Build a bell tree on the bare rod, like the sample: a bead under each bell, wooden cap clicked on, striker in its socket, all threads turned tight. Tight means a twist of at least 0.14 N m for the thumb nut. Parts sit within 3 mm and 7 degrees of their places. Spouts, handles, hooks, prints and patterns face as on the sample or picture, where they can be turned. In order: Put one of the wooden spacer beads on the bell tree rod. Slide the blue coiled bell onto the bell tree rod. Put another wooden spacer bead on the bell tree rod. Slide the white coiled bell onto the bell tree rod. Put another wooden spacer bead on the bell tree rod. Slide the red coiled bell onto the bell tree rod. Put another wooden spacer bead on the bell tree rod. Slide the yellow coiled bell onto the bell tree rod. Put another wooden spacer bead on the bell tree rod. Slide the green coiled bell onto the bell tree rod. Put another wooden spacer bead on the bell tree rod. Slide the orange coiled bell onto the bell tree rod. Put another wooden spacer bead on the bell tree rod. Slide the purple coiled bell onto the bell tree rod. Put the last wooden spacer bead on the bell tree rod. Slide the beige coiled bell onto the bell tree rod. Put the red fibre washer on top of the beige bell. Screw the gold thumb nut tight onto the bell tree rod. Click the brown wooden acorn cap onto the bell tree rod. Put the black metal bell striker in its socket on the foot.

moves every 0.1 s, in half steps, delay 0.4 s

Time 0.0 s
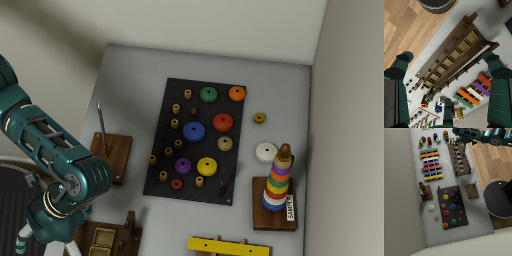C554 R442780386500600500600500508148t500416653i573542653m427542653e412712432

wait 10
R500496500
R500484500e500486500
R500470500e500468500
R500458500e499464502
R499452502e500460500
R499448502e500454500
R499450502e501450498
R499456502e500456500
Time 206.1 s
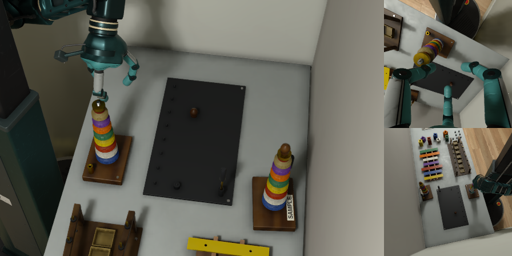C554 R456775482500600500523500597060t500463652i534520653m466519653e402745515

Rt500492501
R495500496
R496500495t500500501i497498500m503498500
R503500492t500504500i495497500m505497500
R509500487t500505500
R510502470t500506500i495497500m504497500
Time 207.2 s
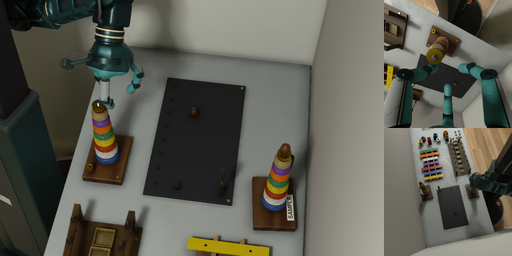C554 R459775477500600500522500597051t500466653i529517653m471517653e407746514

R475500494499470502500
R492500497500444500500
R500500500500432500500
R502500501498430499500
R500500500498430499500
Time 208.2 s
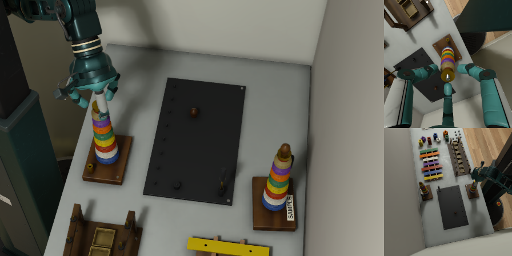C554 R451775468500600500458500591046t500468652i527515653m473515652e399744524

Rt500503500i497498500m502499500
R500500500t500505500i495497500m504497500
Rt500505500
Rt500505500i495497500m504497500
Rt500505500i495497500m504497500
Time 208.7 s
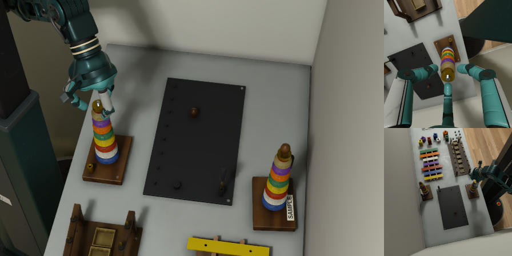C554 R451775468500600500447500585046t500468652i527515653m473515652e399743527

Rt500505500i495497500m504497500
Rt500505500i495497500m504497500
Rt500505500i495497500m505497500
Rt500501499i498499499m501499499
Rt500510495i486492492m514492493
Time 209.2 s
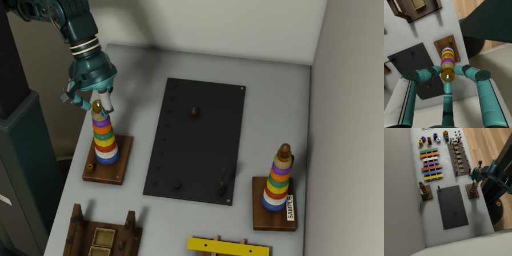C554 R451775468500600500447500585031t500476652i520511653m479512653e399743526

Rt500520489i474485482m525485483
Rt500527485i467481475m533481476
R500498500500502500500
R500498500500516500500m531482477
R500498500500532500500
R500498500500540500500t500520490i474485483m525485484
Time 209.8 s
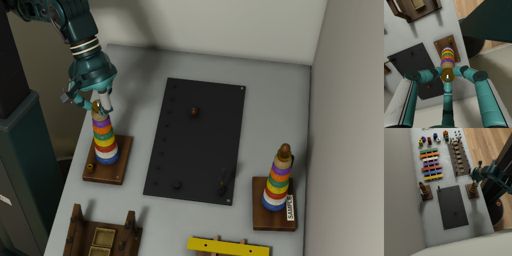C554 R451775468500600500447500585023t500480652i517510652m483510652e399743526

R500498500500540500500t500517491i477487485m522487486
R500498500500540500500t500520489i474485482m526485483
R500498500500540500500t500523487i471483479m528484480
R500498500500540500500t500525486i468482476m531482477
R500498500500542500500
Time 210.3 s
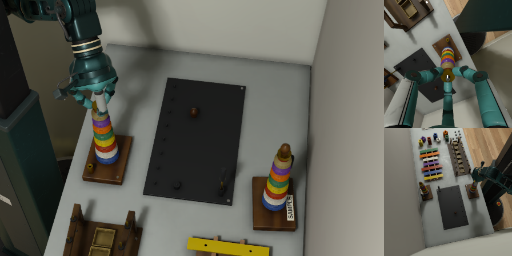C554 R451775468500600500468500595022t500481651i516509652m483510652e398744524

R500498500500542500500
R500500500500498500500
hold
hold
hold
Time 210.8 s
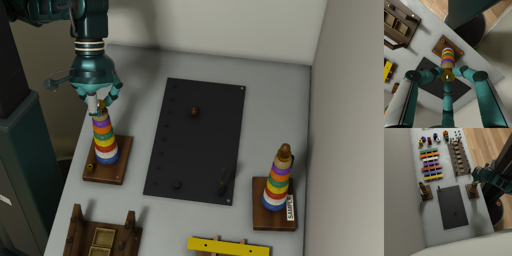C554 R451775468500600500504500600022t500481651i516509652m483510651e401745520

hold
Rt500522488i471483480m528484481
Rt500510495i486492493m514492493
Rt500499500i499500500m500500501
Rt500499500i501500500m499500500
Rt500499500i501501500m499501500
Rt500499499i501501499m499501499
Rt500497499i503502499m497502499
Rt500490501i509505500m492504500
Rt500491501
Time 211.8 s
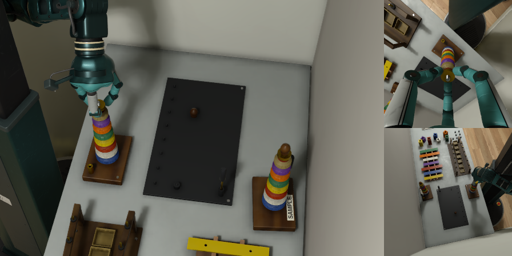C554 R451775468500600500499500600026t500479652i518510653m481511652e401744520

Rt500494501i506503501m495503501
hold
hold
hold
R500496500
R500494500
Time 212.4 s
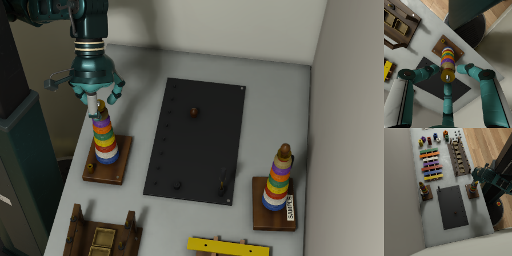C554 R451775468500600500499500600044t500469652i526515652m474515652e401745520

R500494500
hold
hold
R500494500t500501500i499500500m501500500
R502488501
R510482507
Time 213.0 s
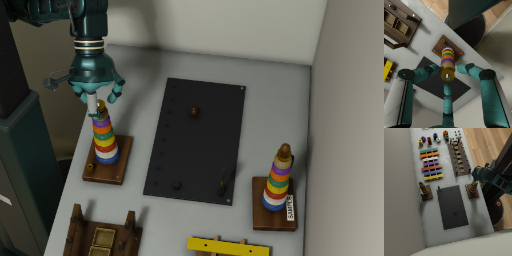C554 R451774468500600500499500600045t500469652i527515653m473515652e401745520

R521478515500502500500
R541484528
R560496540502504501500
R576516549502504501500
R582532553500506500500
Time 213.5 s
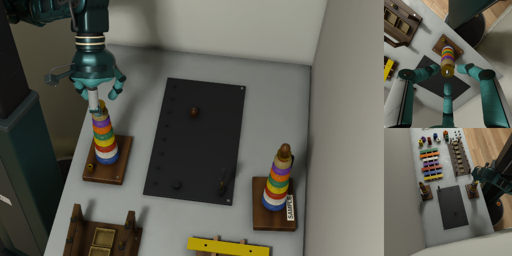C554 R451772469500600500499500600044t500470652i526515653m474515652e402745519

R581548552500506500500
R578558550501506498500
R574566547501506498500
R571570545501506498500
R568576543501506498500
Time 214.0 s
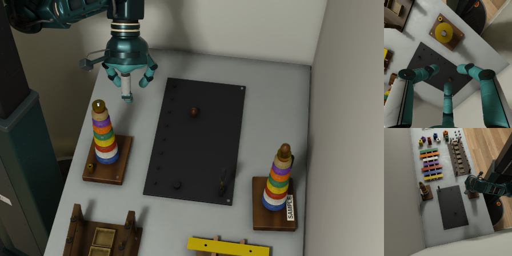C554 R470775481500600499504501600044t500470652i526515653m474515652e412746512

R565580540501506498500
R560582540501506498500
R557582537501506498500
R549576531
R540568527500502500500
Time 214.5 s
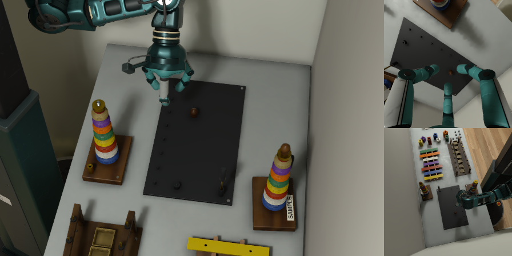C554 R489794493500600500509501600044t500470652i526515653m474515652e424745512

R526550519
R514530511
R506514505501500498500
hold
hold
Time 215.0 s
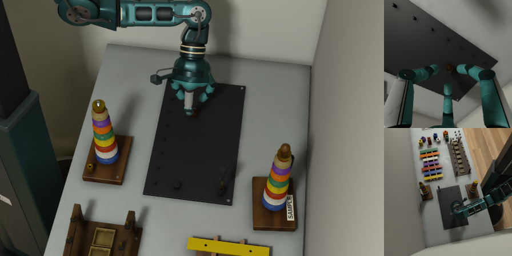C554 R503814502499600500513500599044t500470652i526515653m474515652e440741514

hold
hold
R499516502t500504500i495497500m504498500
R499530502
R499534502t500504500m504498500
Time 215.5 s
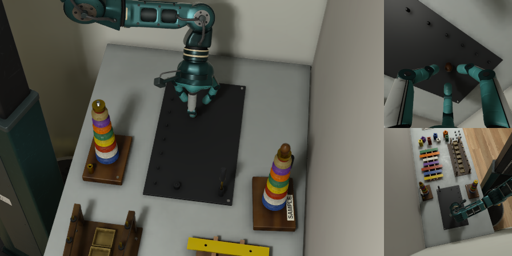C554 R504816502500600500513500599044t500470652i526515653m474515652e443740515

R500528500t500504500i495497500m504497500
R500520500t500504500i495497500m504498500
R500508500t500504500i495497500m504497500
Rt500504500i495497500m504497500
Rt500504500i495497500m504497500
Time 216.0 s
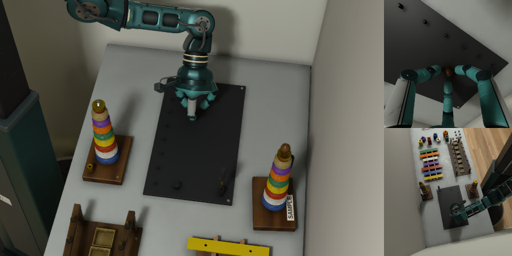C554 R504822503500600500513500599034t500474652i521512653m478513652e445739515

Rt500504500i495497500m504497500
Rt500504500i495497500m505497500
Rt500504501i495497500m505497500
Rt500501500i497498499m502499499
R500502500t500504498i493496496m506497497
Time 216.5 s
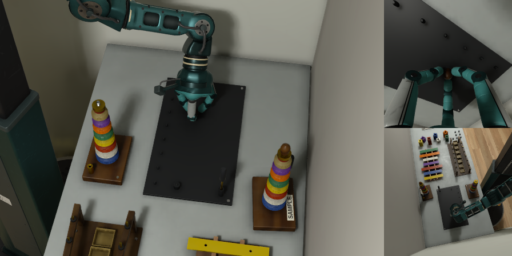C554 R504824503500600500513500599020t500481652i514508653m484509653e446739515

Rt500507496i489494493m510494494
R500500500t500507496m511494494
R500486500
R498468499
R492440494
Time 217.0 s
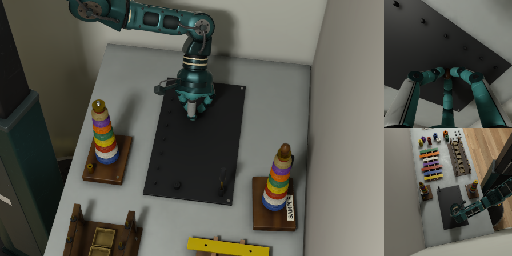C554 R504824503500600500513500599016t500483653i512507653m485509653e446739515

R483418485
R473408475
R462410467
R452414460
R448420456
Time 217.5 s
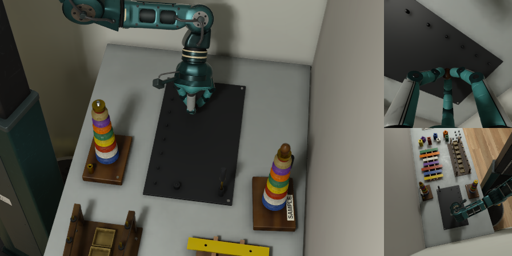C554 R503815502500600500513500599015t500483652i512507653m486508653e442741515

R443424453
R438428452
R434432451
R431434452
R428438452
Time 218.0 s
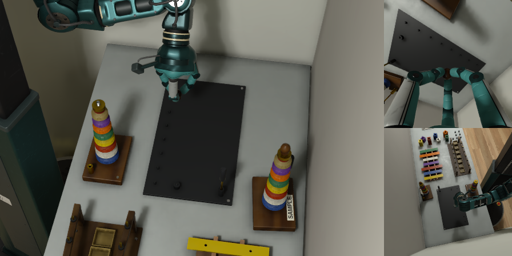C554 R492792492501600500513500599015t500483652i512507653m486508653e430744512

R424442454
R420448456
R419456458
R421468462
R429478468
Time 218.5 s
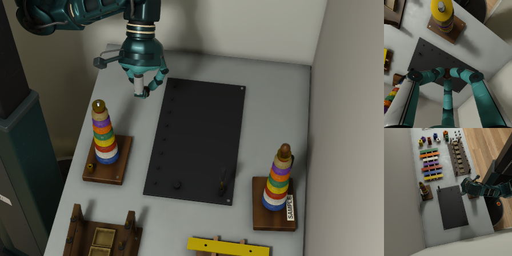C554 R474774480501600500513499599015t500483652i512507653m486508653e419746511

R448488479
R468496489
R486500495
R497502498499502502500
hold
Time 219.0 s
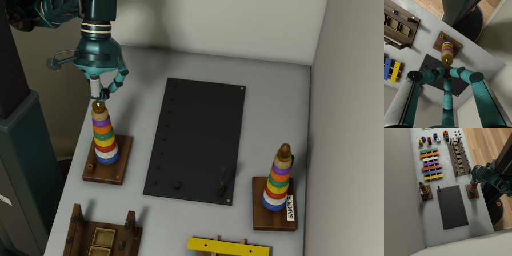C554 R453765470501600501513499599015t500483652i512507653m486508653e410746514

hold
R500504500
R500508500
R500512500
R500514500
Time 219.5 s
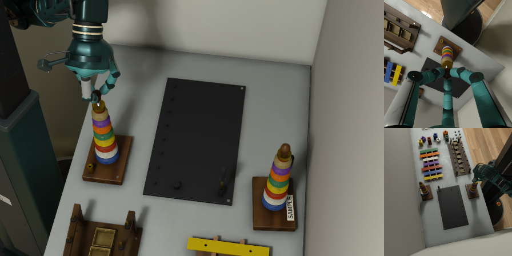C554 R450765469500600500514500599015t500483652i512507653m486508653e408746515

R500512500
R500510500
hold
hold
hold
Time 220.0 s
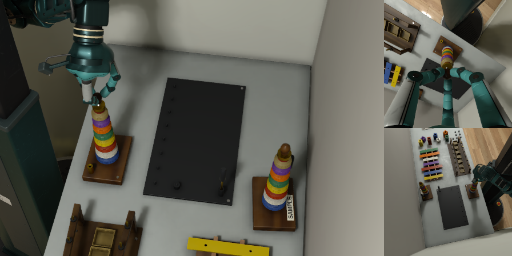C554 R450767469500600500514500599015t500483652i512507653m486508653e407745516

R500504500t500514493i481489488m519488488
R500508500t500524486i470482476m530481476
R500510500t500529481i464479467m536478468
R500510500t500529481m536478468
R500514500
R500516500
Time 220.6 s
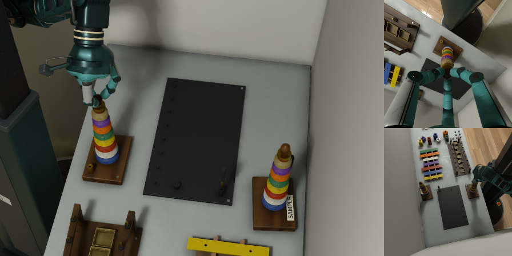C554 R450768469500600500514500599014t500483652i511507653m486508652e406745517

R500518500m536479469
R500520500
hold
hold
R500510500t500524486i470482475m531482476
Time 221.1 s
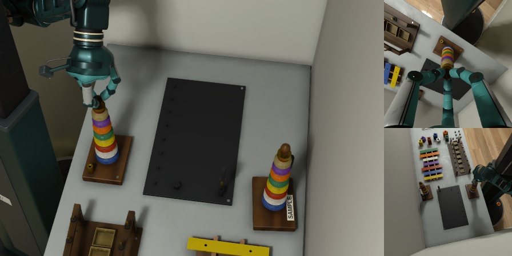C554 R450769469500600499514501599012t500485651i510506652m487508651e405745517

R500502500t500518491i476486483m525486484
R500498500t500513494i482490489m518489489
R500496500t500510496i486492492m515491492
R500496500t500508496i488493493m512493493
Rt500507497i490494494m510494495
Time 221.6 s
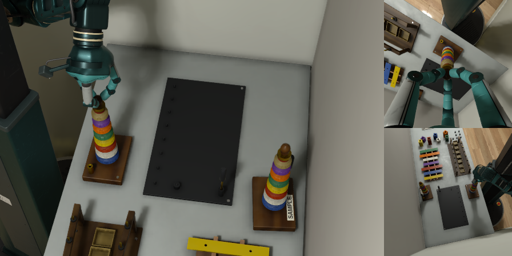C554 R450769469501600500514500599012t500484651i510506651m487508652e405745517

Rt500506497i491495495m509495495
Rt500505498i492495496m508495496
Rt500504498i494496497m506496497
R500500500t500501499i498499499m502499499
Rt500499500i500500499m499500500
R500496500t500499500i501500500
R500494500t500498500i501501500m499501500
R500494500t500498500i502501500m498501500
Rt500494500i506504500m495503500
R500500500t500492500i510506500m493504500
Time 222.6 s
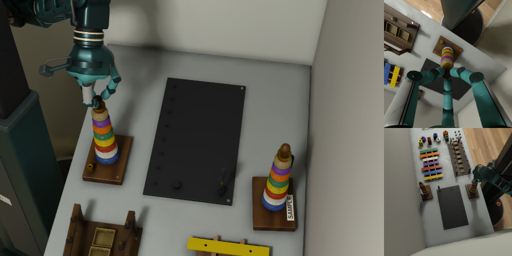C554 R450769469500600500514500599016t500482652i512507653m485509653e405745517

Rt500494500
hold
Rt500500501i502501500
R503496500
R508490499t500501500
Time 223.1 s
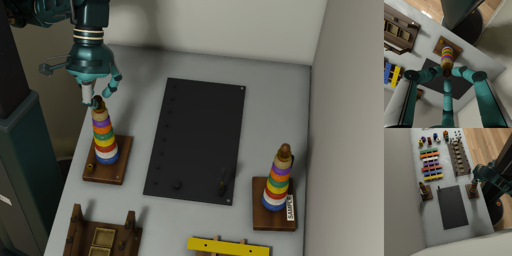C554 R450768469500600500514500599027t500476652i517510652m481511653e406745517

R522484497503500500500
R536482495
R562486486503502500500
R583496479506504499500
R593510472507504500500
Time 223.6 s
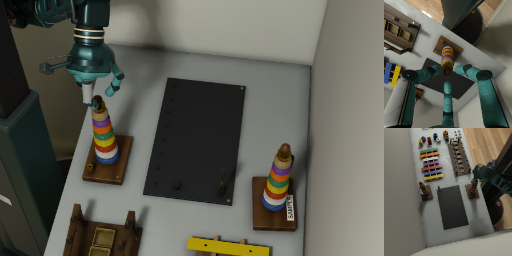C554 R451767469500600500514500599036t500474653i522513653m477513653e407745516

R595520468508504499500
R594530467507504498500
R589538466507504498500
R586544464508504496500
R584548463508504496500
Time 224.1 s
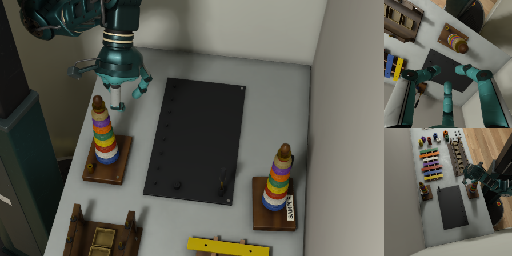C554 R468765464500600504516496599035t500474652i522513653m477513653e424745506

R583554462507504498500
R580556462505506496500
R578558461505506496500
R576558464505504496500
R569554467
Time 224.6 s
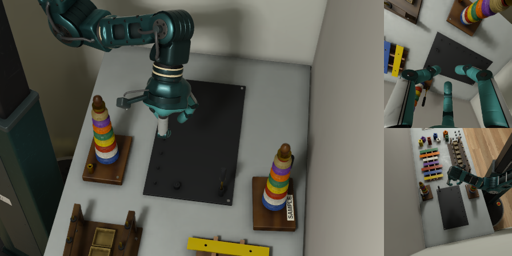C554 R490774456501599511519489598036t500474652i522513653m477513653e441739496

R560546470500502497500
R543534479
R526520489
R512508497
R503502500
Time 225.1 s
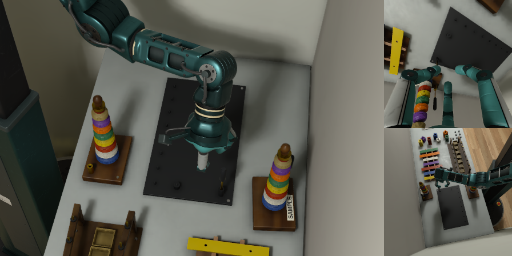C554 R513790446503598517523482596036t500474652i522513653m477513653e458728486

hold
hold
R501516498t500502500i497498500m503498500
R503530500t500505500i495497500m505497500
R502534501
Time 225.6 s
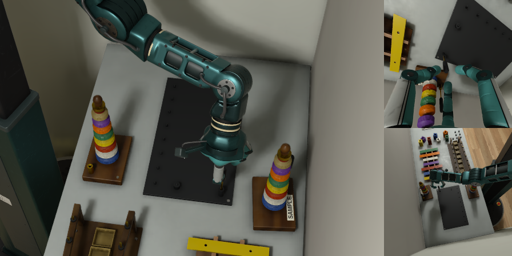C554 R520795443504598517523483596036t500474652i522513653m477513653e466720482

R502528501t500505500i495497500m505497500
R500518500t500505500i495497500m505497500
R500508500t500505500i495497500m505497500
Rt500505500i495497500m505497500
R500500500t500505500i495497499m505497499
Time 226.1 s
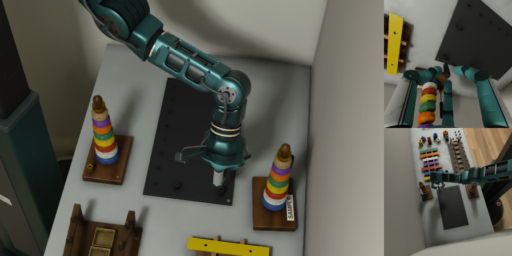C554 R520800443504598517523483596027t500478652i519511653m481511653e468718481

Rt500505500i495497499m505497499
Rt500501500i499499500m503498500
Rt500503498i495497497m505497497
Rt500506497i491495495m509495495
Rt500508496i489494494m510494494
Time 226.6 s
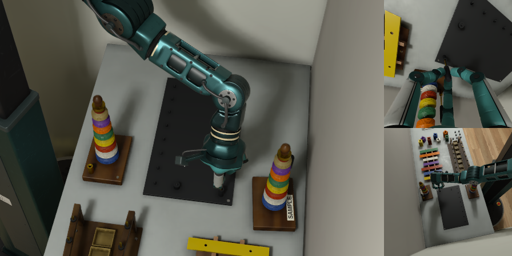C554 R520803443504598517523483596012t500485652i512507653m487507653e469716480

hold
R500498500i491495495
R500486500
R500470500
R497452500
R493438500
R475434497
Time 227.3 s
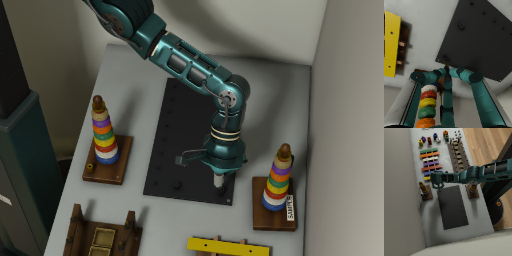C554 R520803443504599517523483596009t500487652i511506652m489506653e469716480

R456436495
R432442497502502501500
R415446497
R403454500500502500500
R399464505500502500500
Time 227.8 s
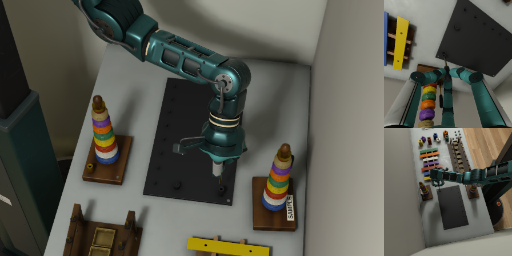C554 R518790442504599516523483596009t500487652i511506652m489506652e463723483

R397478508502502501500
R396488513502502501500
R395498517
R396506523500502503500
R400514528
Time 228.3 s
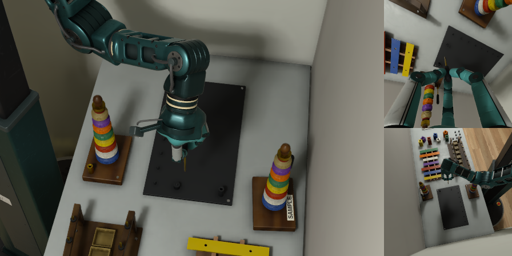C554 R496776443505599516525483595009t500487652i511506652m489506652e446735488

R403524530500502500500
R405534534500502500500
R409538535
R420538531500502500500
R432536525
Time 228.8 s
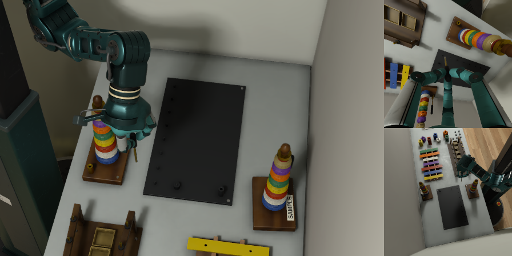C554 R468776448505598517526483595009t500487652i511506652m489506652e428743498

R452528514
R471520509
R486516502500500503500
R497514500
R501512498
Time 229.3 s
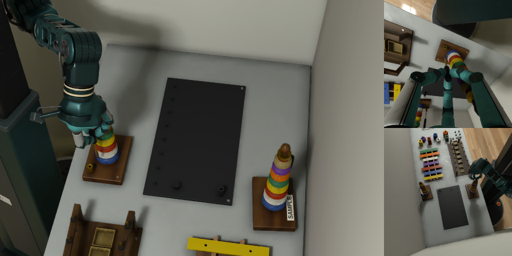C554 R446786456506598517528482594009t500487652i511506652m489506652e411746515

R500510500
R500506500
R500504500
hold
hold
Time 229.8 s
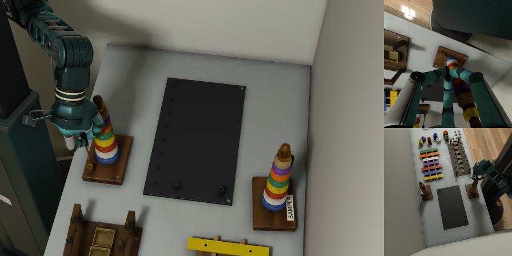C554 R442790457505598517528482594009t500487652i511506652m489506652e409745518

hold
R499500494
R497502490
R497504490
R500506493
R501508496
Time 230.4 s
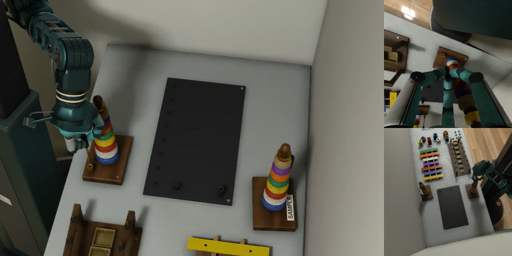C554 R442791457505598517528482594009t500487652i511506652m489506652e409745518

R501508498
R500508500
R499508502
hold
hold
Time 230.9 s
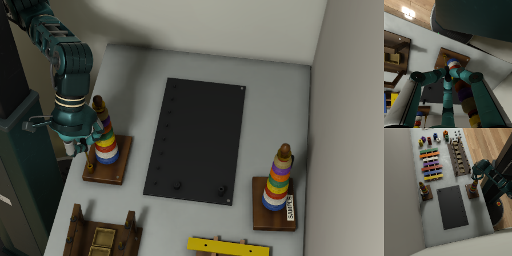C554 R442793455505598517528482594009t500487652i511506652m489506652e410746517

hold
R502506501
R502512504
R501516506
R501518506
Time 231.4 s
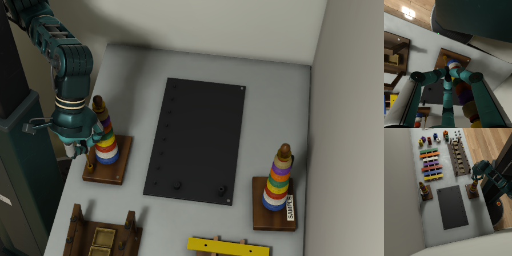C554 R441794455505598517528482594009t500487652i511506652m489506652e409746518

R500516503
R500512500
R500506500
hold
hold
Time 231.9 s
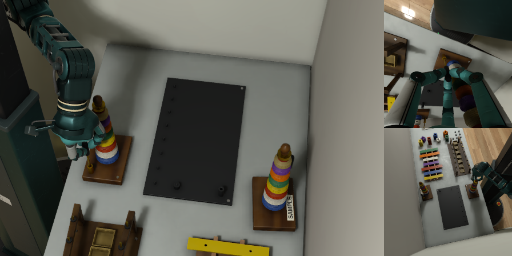C554 R442798456505598517528482594009t500487652i511506652m489506652e409745518

R500502500t500504499i496497498m505497498
Rt500501500i499500500m501500500
R500498500t500499500i501500500m499500500
R500492500t500498500i501501500m499501500
R500488500t500498499i502501499m498501499
R500484500t500497499i502501499m498501499
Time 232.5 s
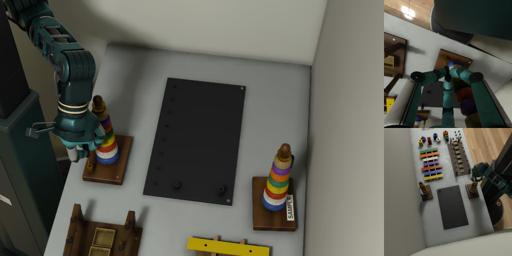C554 R442799456505598517528482594010t500486652i511506653m489507653e409745519

R502474494t500492500i507504500m493504500
R505462486t500493500i507504500
R511450471m495503500
R519444454
R526446437
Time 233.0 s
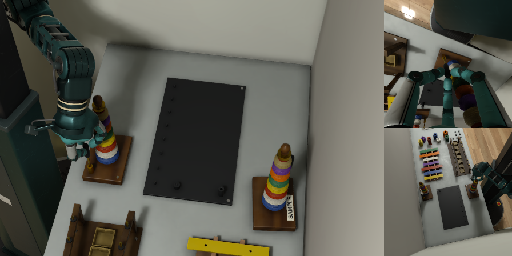C554 R442796456505598517528482594016t500483652i513508652m486508652e409745518

R529454430
R523468442
R514480461
R506492482
hold
